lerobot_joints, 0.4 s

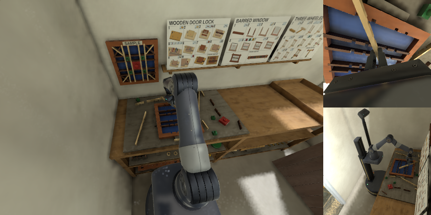R joints 0 61 57 -13 67 -31, 633 -49 102, -7 -21 -97, 60 -79 13, 9. Torso joints 545. Base. Head -8 48. Camera 20 142 769, 66 -10 -74, -15 -99 0
{"j1.pos": 0.2, "j2.pos": 60.8, "j3.pos": 56.9, "j4.pos": -13.5, "j5.pos": 66.7, "j6.pos": -30.8, "grip.pos": 8, "t1.pos": 544.9, "forward.pos": 0.0, "left.pos": 0.0, "turn_left.pos": 0.0, "pan.pos": -8.5, "tilt.pos": 47.9}

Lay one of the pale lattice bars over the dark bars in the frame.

{"j1.pos": 6.7, "j2.pos": 56.0, "j3.pos": 70.0, "j4.pos": -10.8, "j5.pos": 63.6, "j6.pos": -3.7, "grip.pos": 0, "t1.pos": 544.8, "forward.pos": 0.0, "left.pos": 0.2, "turn_left.pos": 0.0, "pan.pos": -8.5, "tilt.pos": 47.9}
